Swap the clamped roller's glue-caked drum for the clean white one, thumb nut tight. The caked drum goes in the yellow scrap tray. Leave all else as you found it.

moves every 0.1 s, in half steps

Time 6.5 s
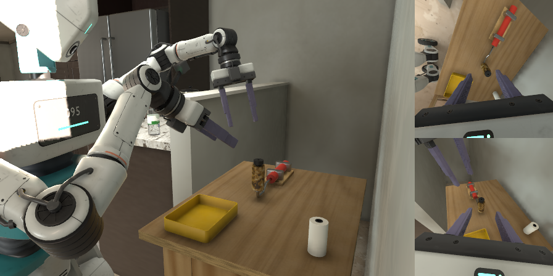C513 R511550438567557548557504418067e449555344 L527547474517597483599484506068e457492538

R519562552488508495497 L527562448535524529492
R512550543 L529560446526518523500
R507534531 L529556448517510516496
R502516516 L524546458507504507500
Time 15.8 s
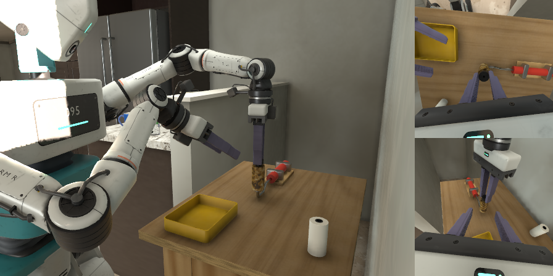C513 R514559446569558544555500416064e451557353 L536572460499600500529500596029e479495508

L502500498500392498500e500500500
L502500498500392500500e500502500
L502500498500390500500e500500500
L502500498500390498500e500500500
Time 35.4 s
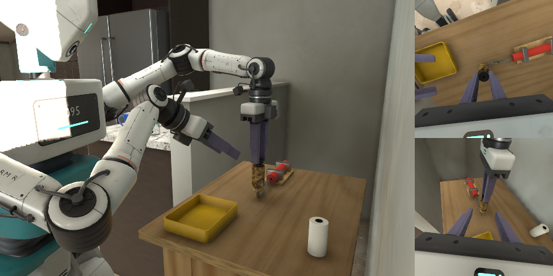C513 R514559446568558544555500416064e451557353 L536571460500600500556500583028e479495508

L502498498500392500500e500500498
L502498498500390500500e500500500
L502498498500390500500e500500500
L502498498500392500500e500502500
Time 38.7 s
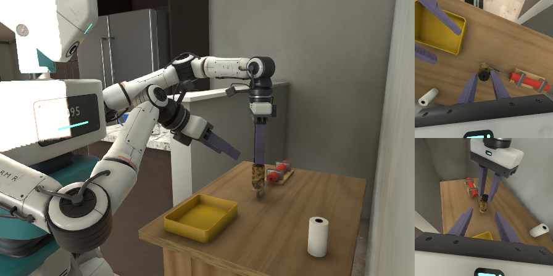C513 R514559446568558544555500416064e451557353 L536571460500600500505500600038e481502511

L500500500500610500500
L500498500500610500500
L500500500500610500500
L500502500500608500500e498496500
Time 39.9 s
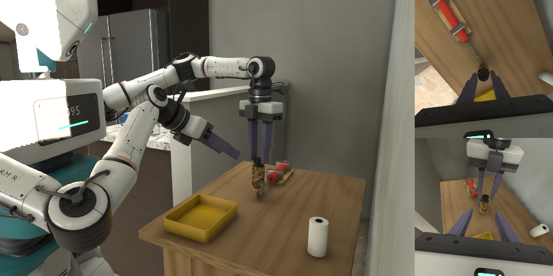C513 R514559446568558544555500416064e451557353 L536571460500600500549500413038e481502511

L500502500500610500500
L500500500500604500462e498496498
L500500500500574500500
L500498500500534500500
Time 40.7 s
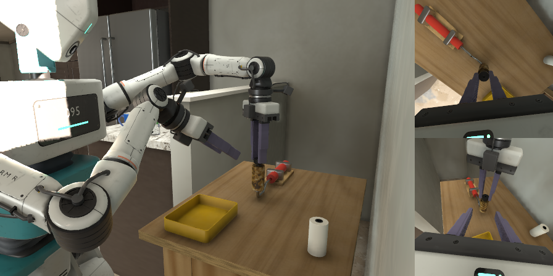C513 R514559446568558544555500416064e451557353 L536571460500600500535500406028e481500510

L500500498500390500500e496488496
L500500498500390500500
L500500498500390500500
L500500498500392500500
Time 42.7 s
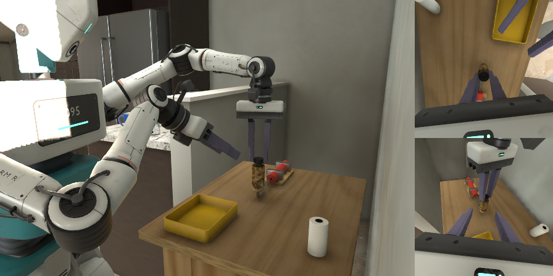C513 R514559446568558544555500416064e451557353 L536570460500600500401500513028e479495508

L502498500500392500500e500500498
L502496500500396500500e500500500
L502494500500424500500
L500496500500458500500e500500500
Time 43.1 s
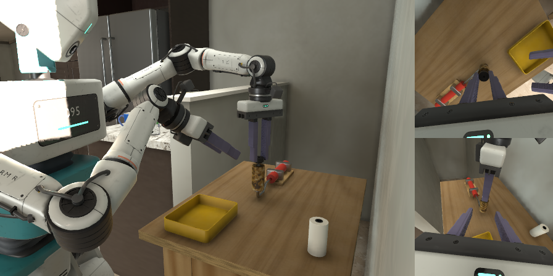C513 R514559446568558544555500416064e451557353 L537570460500600500413500451028e479495508

L500498500502482500500
hold
L498500500500500500500
hold
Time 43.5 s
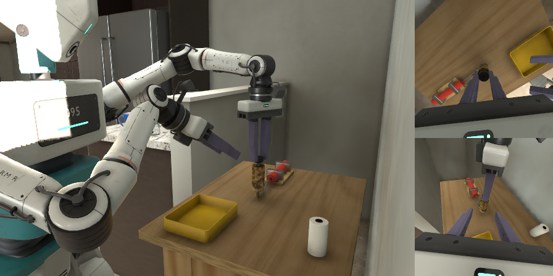C513 R514559446568558544555500416064e451557353 L536569460500600500415500447028e479495508

L500500500
L500498500
L500480502
R502502502 L501462510e495492506
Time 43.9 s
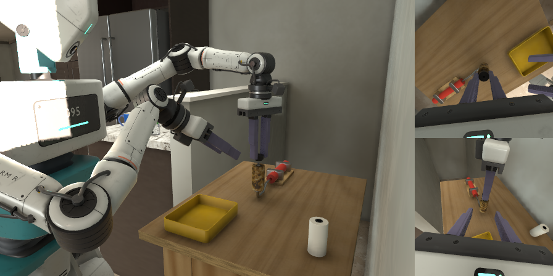C513 R514559446568558544555500416064e451557353 L536567460500600500415500447028e479494508

R513512509500496500500 L505464537e492498523
R529524517500494500500 L508480567
R544536528500490500500 L510490589
R553542535502486500497 L509494597
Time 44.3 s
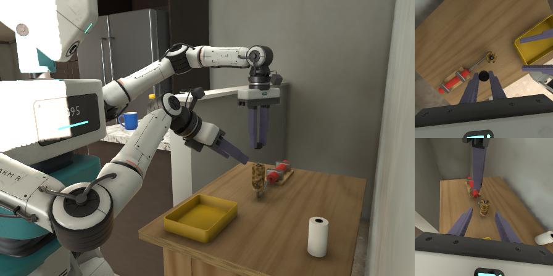C513 R521565451566558548559500420064e451558355 L538562476500600500415500447028e476494515

R557548537502486500500 L509494597
R559548536500486498500 L508496591e484514543
R557548535500486498500 L507496571e489514531
R553544535502488498500 L505498549e492510519
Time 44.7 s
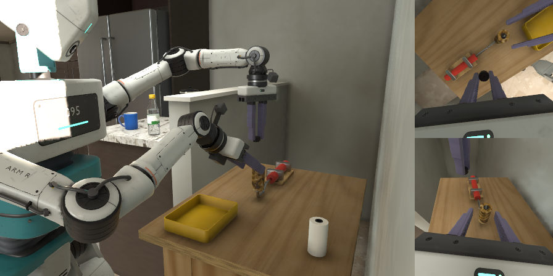C513 R533576459560558555567500426061e452559361 L540561493500600499415500447028e472496525

R543538530502492500494 L502498522
R534530525500494500488 L501500506
R524520520 L500500500
R515516513
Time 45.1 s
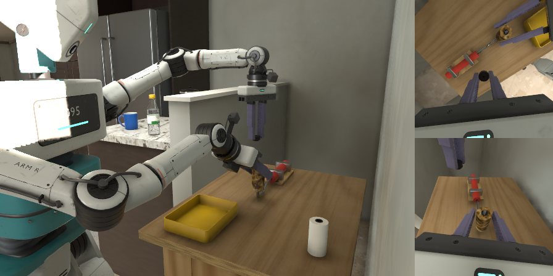C513 R540582464558558557570500429049e453558369 L540561495500600500415500447028e471497526

R509512511
R505506507500500500460
R504502502500500500460
R502498500500500500490
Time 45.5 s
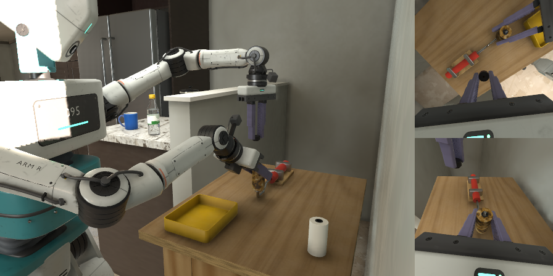C513 R541583465558558558570500429037e453558371 L540561495500600500415500447028e471497526

R500498500500502500490
R500498500500502500490
hold
hold
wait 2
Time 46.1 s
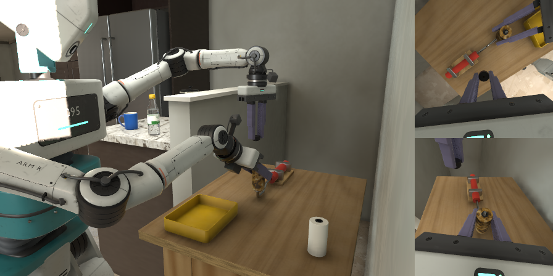C513 R541583465559558557570500428037e453558371 L540561495500600500415500447028e471497526

R500476500
R500452500
R500428500
R500416500
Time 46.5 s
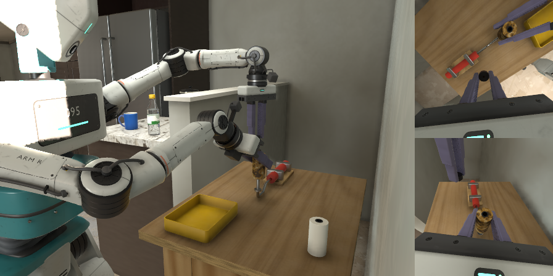C513 R541571465558558557570500428037e454553371 L540561495500600500415500447028e471497526

R500408500
R496412496
R476434480
R451460461500502498500
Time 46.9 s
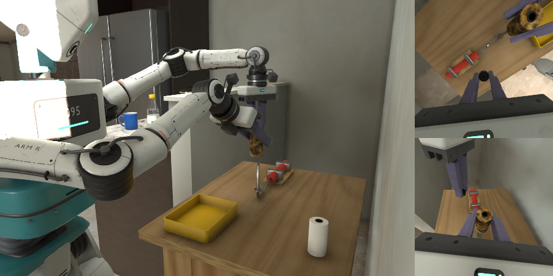C513 R538555462559558557569500428037e456544370 L540561495500600500415500447028e471497526

R433488447
R423510441500502500500
R419520438500502502500e475546425
R419522438500504502500
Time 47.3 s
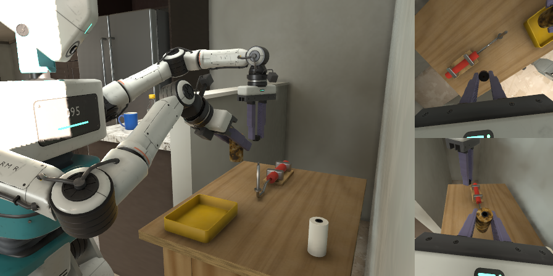C513 R521556449561557556568500427037e453552353 L540561495500600500415500447028e471497526

R421528438500504502500
R425536441500502502500
R434546450500502502500
R444558459
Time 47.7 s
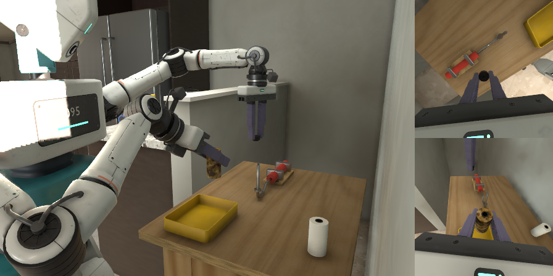C513 R508563439562557555566500425037e445560339 L540561495500600500415500447028e471497526

R459570470
R474574479
R483562488
R489546493
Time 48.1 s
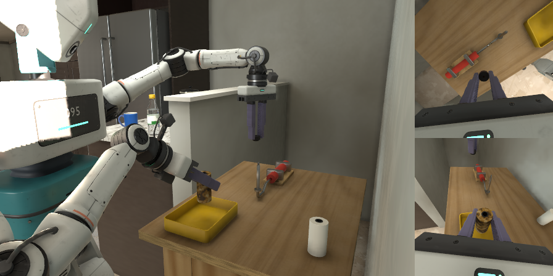C513 R501578433561557554566500425037e436570333 L540561495500600500415500447028e471497526

R492524495
hold
hold
hold
R500516502
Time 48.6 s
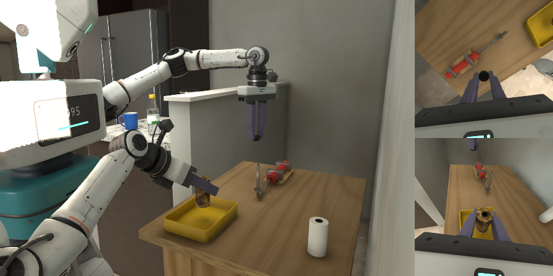C513 R500580433561557554566500425037e434571332 L540561495500600500415500447028e471497526

R500532502
R500540500
R500538498
R500530498
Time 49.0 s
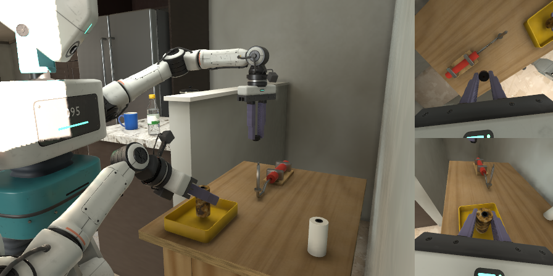C513 R500588433561557554566500425037e431575332 L540561495500600500415500447028e471497526

R500520500
R500512500
R500506500500500500520
hold
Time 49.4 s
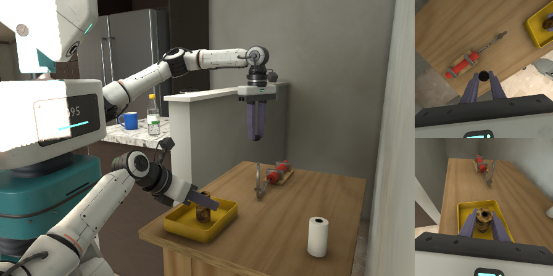C513 R500591433561557554566500425037e429576332 L540561495500600500415500447028e471497526

hold
hold
hold
hold
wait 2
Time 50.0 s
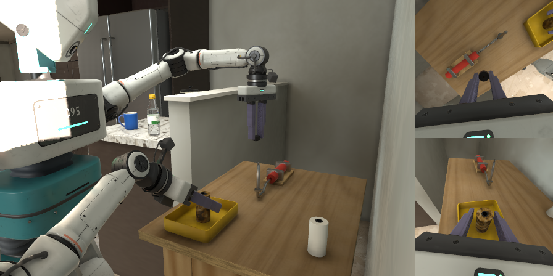C513 R500591433561557554566500425057e429577332 L540561495500600500415500447028e471497526

R500478500
R500452500500500500506
R500432500
R506424497500500500508e534458501
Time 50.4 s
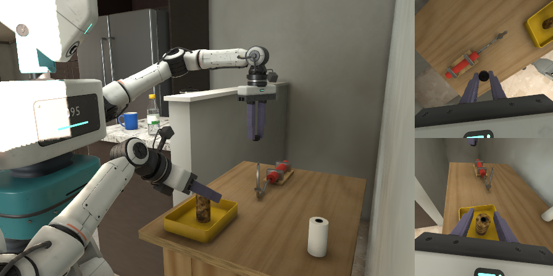C513 R500582433561557554566500425057e433573332 L540561495500600500415500447028e471497526

R526432482500504498500e528456497
R550450464500510498500
R569478450500512498500
R580498441502514498500
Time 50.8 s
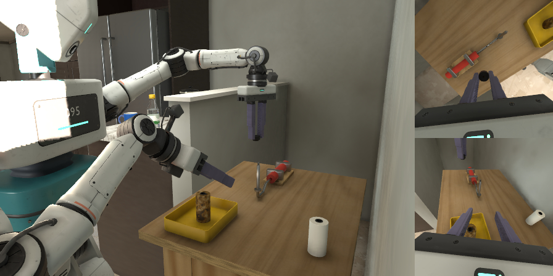C513 R508571428564557551563500422065e437565331 L540561495500600500415500447028e471497526

R584508438502516498500
R586508438500516498503
R586506438500516498500
R584506438502516496504
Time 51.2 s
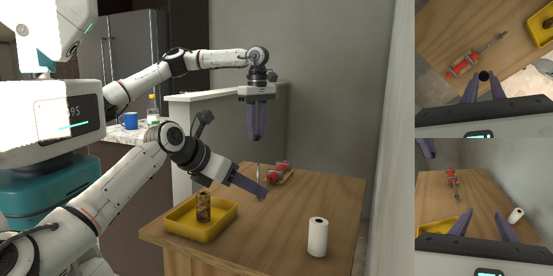C513 R528573413571556543552500415065e437564329 L540561495500600500415500447028e471497526

R584506438502516496500
R584506438500514498505
R580506441500514498500
R573506447500514498500
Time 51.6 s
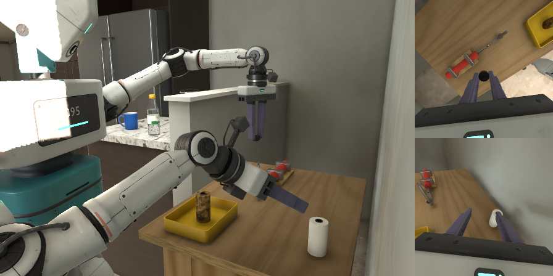C513 R547574399576554536543500410070e439562331 L540561495500600500415500447028e471497526

R556504457500512498500
R539502472500508498500
R519502486
hold
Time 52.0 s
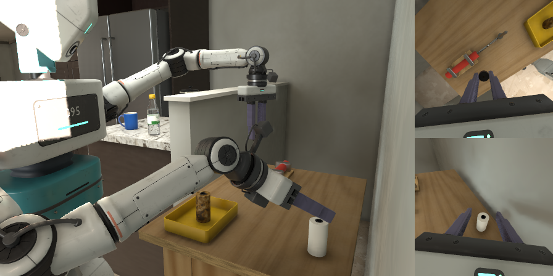C513 R556575393578553532538500407070e442560333 L540561495500600500415500447028e471497526

R500500500
hold
R502502500500500500497
R508516503500500500497
R515534507
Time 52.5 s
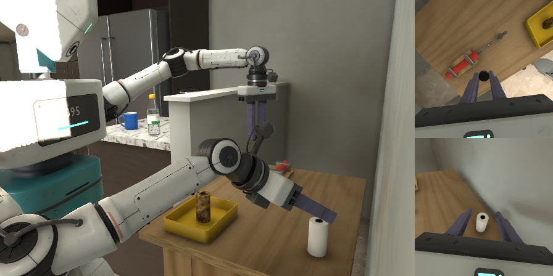C513 R557576393578553532537500407070e442561334 L540561495500600500415500447028e471497526

R521550510500502498500
R525556510500502498491
R521552510
R517542508500500500493
